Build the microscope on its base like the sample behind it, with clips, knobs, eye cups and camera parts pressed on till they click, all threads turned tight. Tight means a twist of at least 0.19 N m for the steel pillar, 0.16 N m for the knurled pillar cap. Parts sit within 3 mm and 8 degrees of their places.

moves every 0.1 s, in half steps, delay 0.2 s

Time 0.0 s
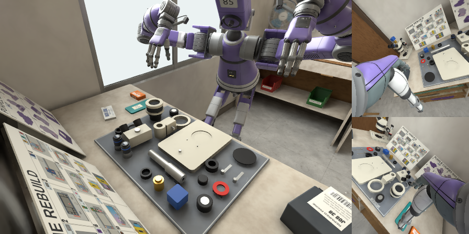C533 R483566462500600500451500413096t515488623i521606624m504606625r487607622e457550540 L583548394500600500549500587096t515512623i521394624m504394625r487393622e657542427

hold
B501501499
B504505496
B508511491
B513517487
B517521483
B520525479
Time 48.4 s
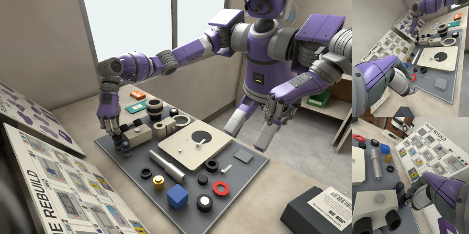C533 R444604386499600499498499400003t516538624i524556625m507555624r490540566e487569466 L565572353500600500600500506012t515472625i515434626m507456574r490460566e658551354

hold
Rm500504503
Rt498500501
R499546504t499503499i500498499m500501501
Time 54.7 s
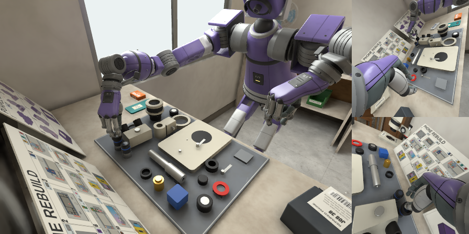C533 R450600378500600500492500400029t515525625i524569626m506569626r490540566e490570461 L565572352500600500600500506012t515472625i515434626m507456574r490460566e658551354

R570516422499518502500
R565520429499518502500
R557522439500516500500
R538524457500510500500
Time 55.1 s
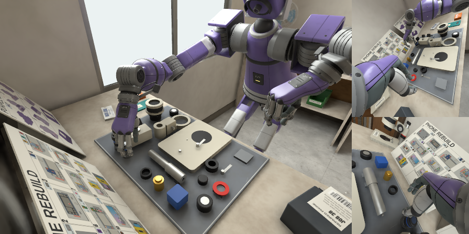C533 R466604361500600500478500402051t515514625i524580626m506580625r490540566e497572450 L565572352500600500600500506012t515472625i515434626m507456574r490460566e658551354

R520522476
R507514492
hold
hold
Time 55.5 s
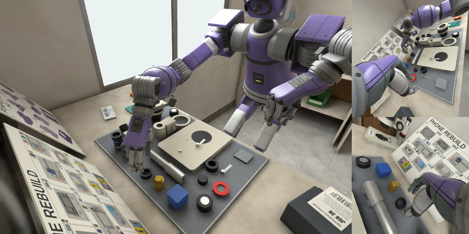C533 R473609353500600501472500404051t515514625i524580626m506580625r490540566e501573446 L565572352500600500600500506012t515472625i515434626m507456574r490460566e658551354

R497502501
R497514501e496500505
R500526500
R500534500
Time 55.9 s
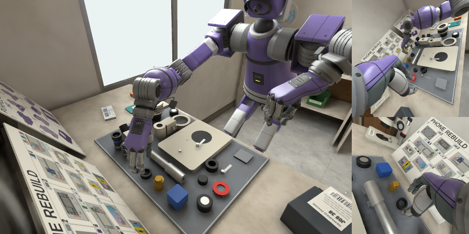C533 R473610353500600501472500404051t515514625i524580626m506580625r490540566e501573446 L565572352500600500600500506012t515472625i515434626m507456574r490460566e658551354

R502538501
R500532500
R500526500
R500516500
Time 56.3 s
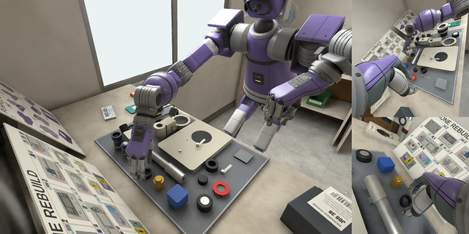C533 R473618353500600500472500404051t515514625i524580626m506580625r490540566e502576446 L565572352500600500600500506012t515472625i515434626m507456574r490460566e658551354

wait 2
Rt500505500i500497500m500497500
Rt500507500i500494500m500495500
Rm500495500
Rt500505500i500493500m500495500
